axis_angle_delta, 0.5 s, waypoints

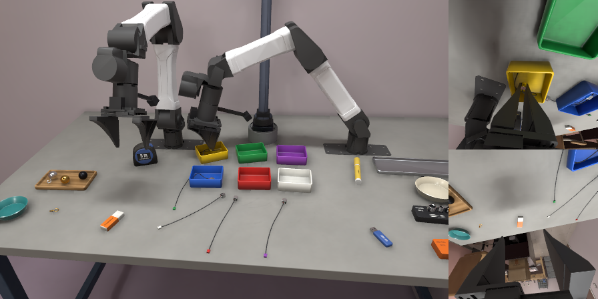R 331 -323 953, 43 -3 -90, 6 100 -1, 75. L 119 -157 833, 6 -28 -96, 97 23 0, 10. Camera 1033 8 1361, -85 -12 -51, -12 99 -3

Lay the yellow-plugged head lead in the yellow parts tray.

right position: 0.0 0.0 0.0; rotation: 0.19 0.79 0.58 0.1
left position: -0.1 1.0 -1.6; rotation: 0.20 -0.02 0.98 4.6; gripper: 2.5
